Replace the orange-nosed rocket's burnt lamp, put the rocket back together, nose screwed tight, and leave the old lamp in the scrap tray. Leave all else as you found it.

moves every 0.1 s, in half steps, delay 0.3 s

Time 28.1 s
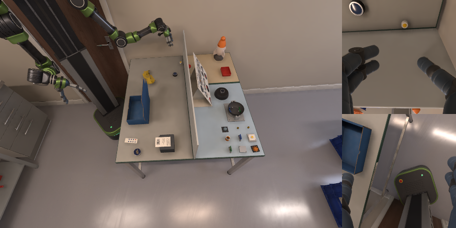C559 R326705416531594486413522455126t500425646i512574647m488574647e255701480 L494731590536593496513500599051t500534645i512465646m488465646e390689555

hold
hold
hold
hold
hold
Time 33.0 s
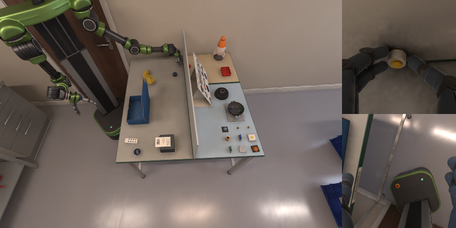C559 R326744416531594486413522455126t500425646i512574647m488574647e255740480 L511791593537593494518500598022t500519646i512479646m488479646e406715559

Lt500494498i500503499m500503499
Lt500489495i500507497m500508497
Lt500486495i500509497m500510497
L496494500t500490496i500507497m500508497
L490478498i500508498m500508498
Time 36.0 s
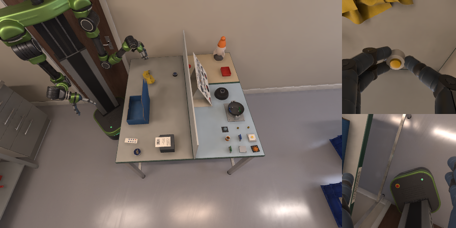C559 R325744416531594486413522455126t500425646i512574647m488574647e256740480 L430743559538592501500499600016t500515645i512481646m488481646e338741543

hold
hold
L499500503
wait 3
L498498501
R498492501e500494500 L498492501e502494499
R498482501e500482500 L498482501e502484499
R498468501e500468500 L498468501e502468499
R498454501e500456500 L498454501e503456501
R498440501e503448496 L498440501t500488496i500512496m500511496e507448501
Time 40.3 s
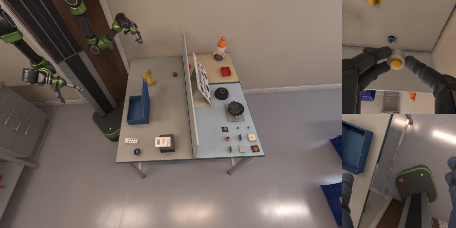C559 R326699406532594487415522451126t500425646i512574647m488574647e253695466 L423699554538593502495500600016t500515645i512482646m488482646e332696533

B525452530
L497498499 B527447532
B528444534
B530441536
B532439538
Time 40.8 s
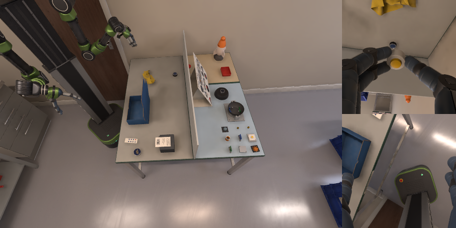C559 R329699385533594490421522443126t500425646i512574647m488574647e250695437 L410699543537593506484500599016t500515645i512482646m488482646e321696512

B533437540
B533435540
B534434540
B534434541
B534435541
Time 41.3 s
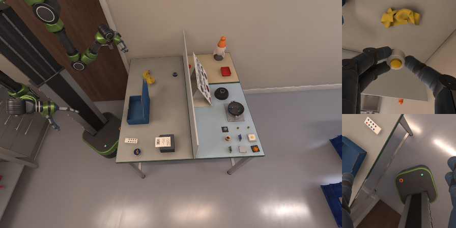C559 R335700359534594495429522433126t500425646i512574647m488574647e250695397 L395699526536593511472500596016t500515645i512482646m488482646e310696481

B533435540
B533436539
B532438539
B531440537
B529443535
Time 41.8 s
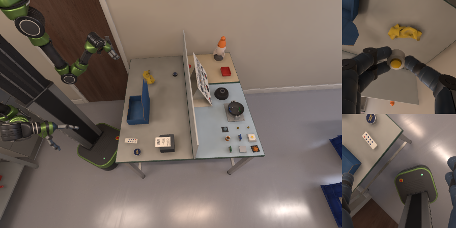C559 R348700327534594500441522422126t500425646i512574647m488574647e257695355 L379699501534593517456500590016t500515645i512482646m488482646e304696447

B527446533
B525450531
B524453529
B521458526
B519463523
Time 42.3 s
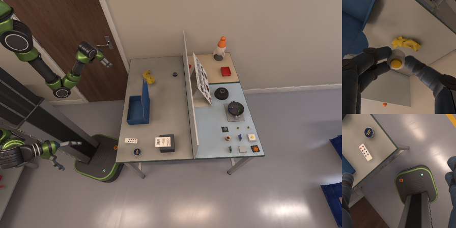C559 R360700306534594505451522416126t500425646i512574647m488574647e268695320 L371699483532593521446500584016t500515645i512482646m488482646e302696418

B516468520
B513473517
B510478513
B508484509
B505490506
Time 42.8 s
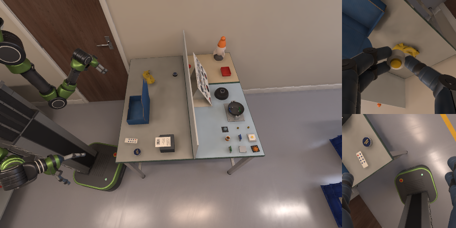C559 R371700291533594508458522412126t500425646i512574647m488574647e277695299 L366699468530593524439499579016t500515645i512482646m488482646e303696399

hold
B501496504
B502491511
B503483519
B504476526
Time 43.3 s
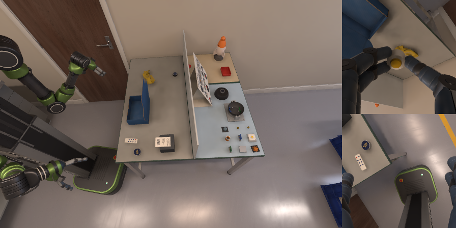C559 R374700287533594508461522411126t500425646i512574647m488574647e280695293 L365699464529593524437500577016t500515645i512482646m488482646e304696394

B506470534
B509463541
B510457548
B511452554
B513448560
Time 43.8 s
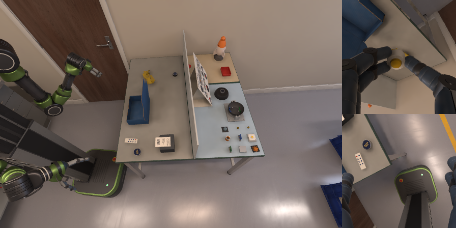C559 R381699284532594512471522407126t500425646i512574647m488574647e287695280 L352699459526593527429500570016t500515645i512482646m488482646e299696382

B514444565
B515440569
B516436572
B517434575
B518432577
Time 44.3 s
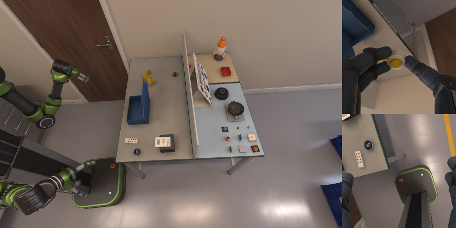C559 R395699280529594518490522403126t500425646i512574647m488574647e306695253 L331699446520593532416500554016t500515645i512482646m488482646e295696357

B518431579
B518431579
B518431579
B518432578
B518434576
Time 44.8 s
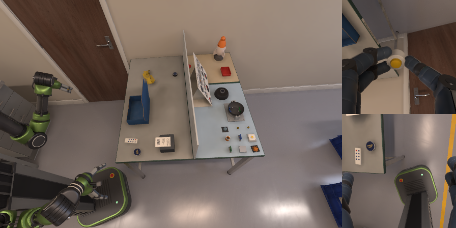C559 R418699278522594526521522405126t500425646i512574647m488574647e338695228 L306699416510592537403500526016t500515645i512482646m488482646e298696323

B517436573
B515439569
B514443565
B513447560
B512452555
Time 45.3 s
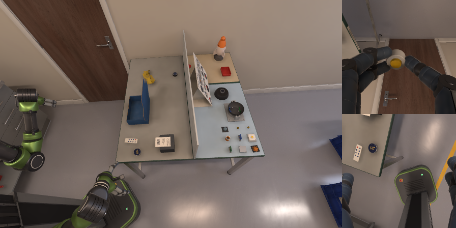C559 R436700282515594531544522413126t500425646i512574647m488574647e375695212 L293699388500592538400500500016t500515645i512482646m488482646e310696294

B510457549
B508463542
B507469535
B505476528
B504482521
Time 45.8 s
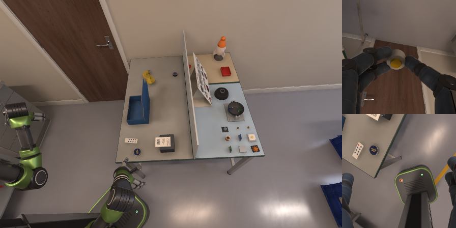C559 R450700289508594533561522424126t500425646i512574647m488574647e403695208 L289698363492592537402500480016t500515645i512482646m488482646e324696275

B502489512
B501495505
B500497502
B501493503
B503487505
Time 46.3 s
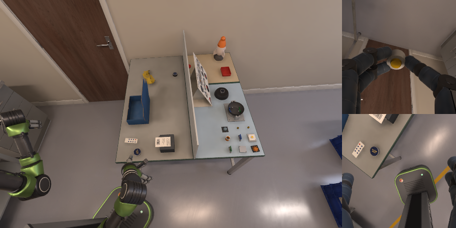C559 R455700293505594534567522429126t500425646i512574647m488574647e412695208 L288699353489592536404499472016t500515645i512482646m488482646e329696270

B504481508
B505475510
B506470512
B507466514
B508461516
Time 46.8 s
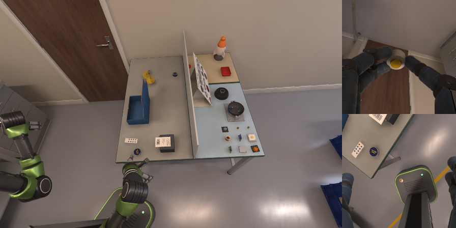C559 R460699293505594534569521431126t500425646i512574647m488574647e420695207 L291699349488593536405500470016t500515645i512482646m488482646e335696266

B509457518
B511453520
B512449522
B512444523
B512441524
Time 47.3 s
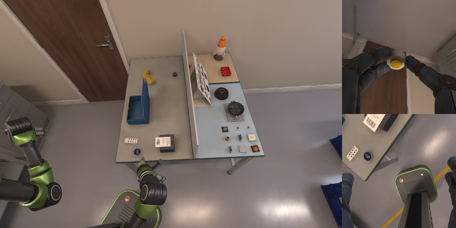C559 R474699291503594534572522434126t500425646i512574647m488574647e442695203 L303699338486593535407500465016t500515645i512482646m488482646e354696257

B513439526
B515436527
B515433528
B515432529
B516431530
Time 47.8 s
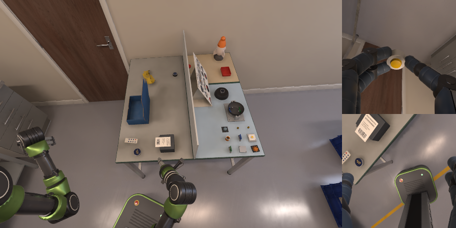C559 R499700291499594534578522441126t500425646i512574647m488574647e476695201 L324699323483593534410500456016t500515645i512482646m488482646e383696246

B516429530
B516428530
B516428530
B517428530
B516429530
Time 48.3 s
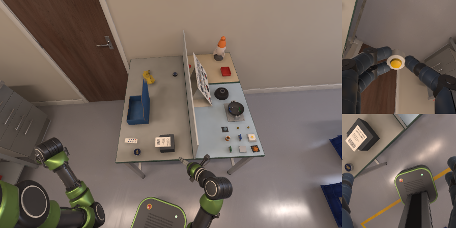C559 R531700295495594534585522451126t500425646i512574647m488574647e515695202 L354699305479593532416500446016t500515645i512482646m488482646e417696237

B516430530
B515431529
B515432528
B515435527
B514437527
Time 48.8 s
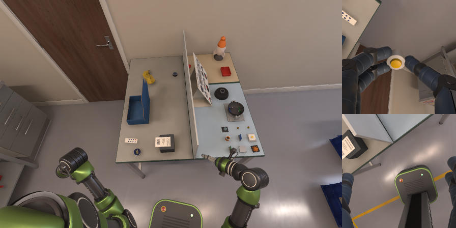C559 R560700302492594533589522461126t500425646i512574647m488574647e554695207 L383699292476593529423500437016t500515645i512482646m488482646e454696231

B513440525
B512443524
B512447522
B511451521
B510455519
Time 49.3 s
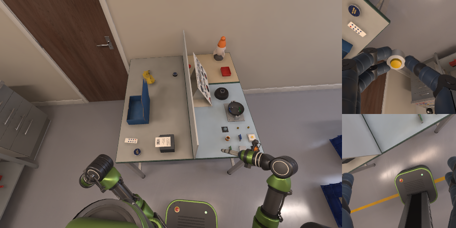C559 R583700309489594532593522469126t500425646i512574647m488574647e588695216 L407699284473592527429500430016t500515645i512482646m488482646e485696230

B508460517
B507464515
B507469513
B506473511
B504479509
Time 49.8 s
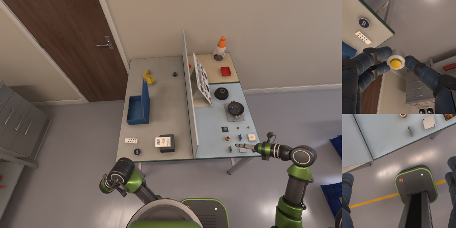C559 R600700317486594531594522476126t500425646i512574647m488574647e611695223 L427699279471592525434499425016t500515645i512482646m488482646e508696230

B503484507
B502490505
B501495502
B500496502
B500491504
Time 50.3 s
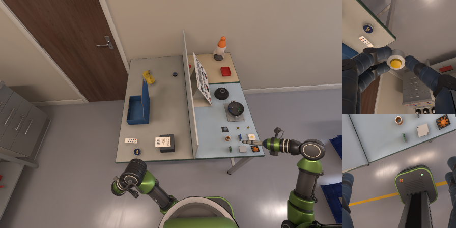C559 R609700322485594531595522479126t500425646i512574647m488574647e621695228 L437698277470592524437499423016t500515645i512482646m488482646e518696231

B499483508
Lt500488495i500512495m500510497 B499474512
B499466517
B499459520
B499452523
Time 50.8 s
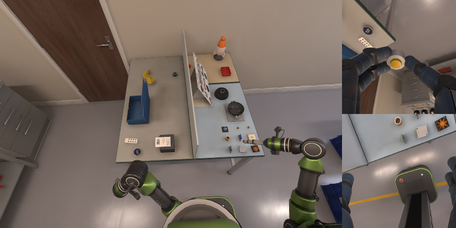C559 R610699322485594530596521481126t500425646i512574647m488574647e628695229 L439699275471593523438500422016t500515645i512482646m488482646e525696230

B499446526
B499442529
B499438531
B499435532
B499433533
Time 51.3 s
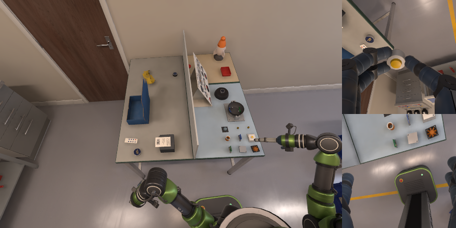C559 R629699327482594529597522490126t500425646i512574647m488574647e653695236 L464699264468593520446500416016t500515645i512482645m488482646e550696227

B499432534
B500431534
B500432533
R500500500 B499435532
B499438531
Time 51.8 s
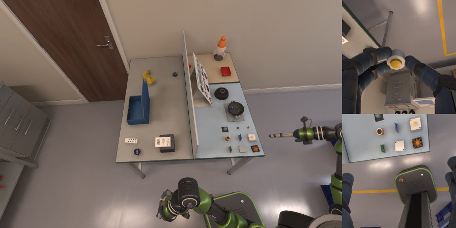C559 R649699335479594527598522501126t500425646i512574647m488574647e686695248 L492699253466593517455500410016t500515645i512482645m488482646e585696227

B499442529
B499447526
B499453523
B499460520
B499467517
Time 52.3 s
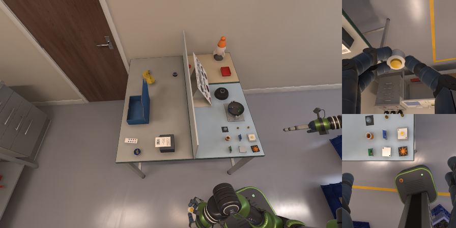C559 R671700347475594524597522513126t500425646i512574647m488574647e715695263 L524698246464592512467500406016t500515645i512482645m488482646e616696231

B499475513
B499483508
B499491504
B500495502
B501491503
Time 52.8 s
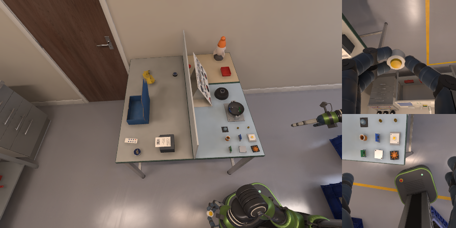C559 R679700353474594522596522518126t500425646i512574647m488574647e728695272 L539698244463592510472499404016t500515645i512482645m488482646e631696234

B501482506
B501472510
B502464514
B502456516
B502449519
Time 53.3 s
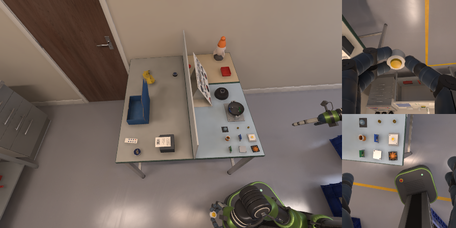C559 R682699355475594522596521521126t500425646i512574647m488574647e734695276 L544700244464593510474500403016t500515645i512482645m488482646e639696237

B503443521
B504439523
B504436524
B504434524
B504433524
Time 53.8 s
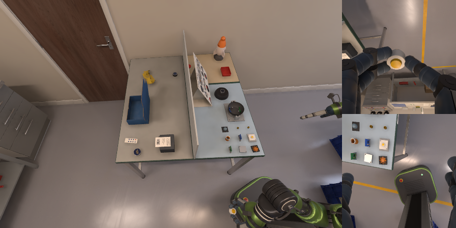C559 R698699368473594520594522526126t500425646i512574647m488574647e756695294 L567699248463593507480500402016t500515645i512482645m488482646e663696248

B503434525
B503436524
B503439522
B503443521
B503450519
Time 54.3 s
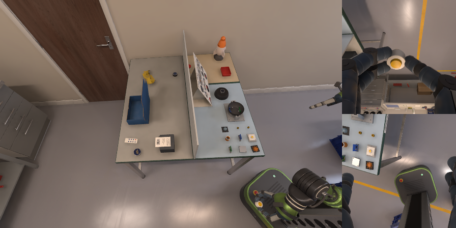C559 R717700387471594518591522535126t500425646i512574647m488574647e781695318 L598699256462593504489500401016t500515645i512482645m488482646e693696264

B502457516
B502464513
B501472510
B501482507
B500492503
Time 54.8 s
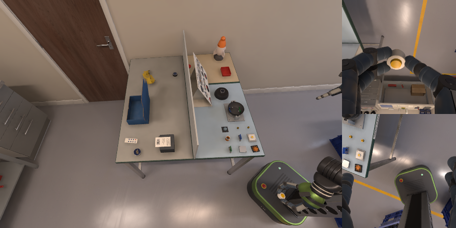C559 R731700404469594515588522542126t500425646i512574647m488574647e798695337 L622698264462592501497499400016t500515645i512482645m488482646e714696277

B502496502
B505494502
B509489504
B513483506
B518477509
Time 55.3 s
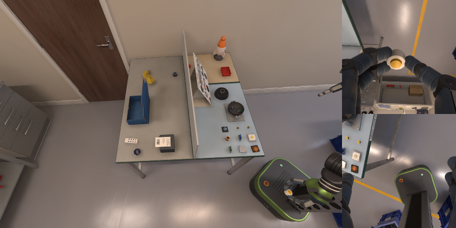C559 R733699407469594515588522543126t500425646i512574647m488574647e802695343 L626699265462593500498500400016t500515645i512482645m488482646e718696281

B522472510
B526468512
B529463514
B533459516
B536456517
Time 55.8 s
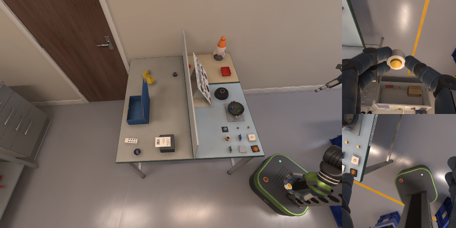C559 R733700422469594514586522546126t500425646i512574647m488574647e803695360 L631699278462592499502500400016t500515645i512482645m488482646e722696295

B539453518
B541450519
B543447520
B544445521
B545444521
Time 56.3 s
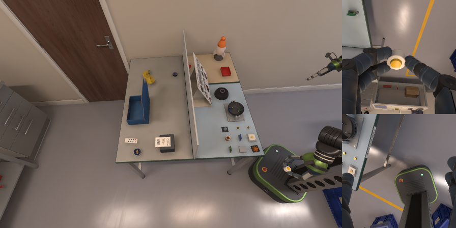C559 R729699450468594512583522551126t500425646i512574647m488574647e804695393 L637699299462593497508500400016t500515645i512482645m488482646e727696323

B546443521
B547443522
B546443522
B545444521
B544445521
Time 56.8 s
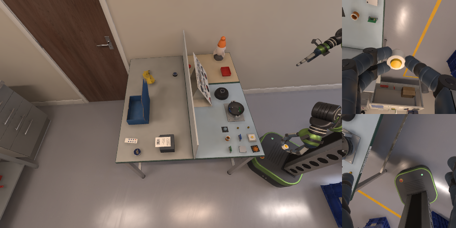C559 R723699486467594509579522558126t500425646i512574647m488574647e802695434 L643699328463593494516500401016t500515645i512482645m488482646e731696359

B543447521
B541450519
B539452518
B536455517
B533459516
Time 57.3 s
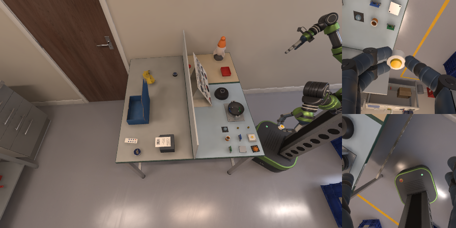C559 R716700516467594507574522563126t500425646i512574647m488574647e798695473 L647699353463593491523500403016t500515645i512482645m488482646e733696392

B530464514
B526468512
B522472510
B518477508
B514483507
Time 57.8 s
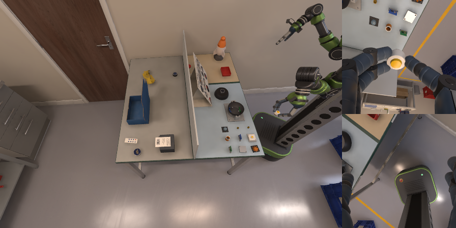C559 R708700541466594505570522567126t500425646i512574647m488574647e793695501 L649698374464593489529499404016t500515645i512482645m488482646e732696417

B509489505
B504494502
hold
hold
hold
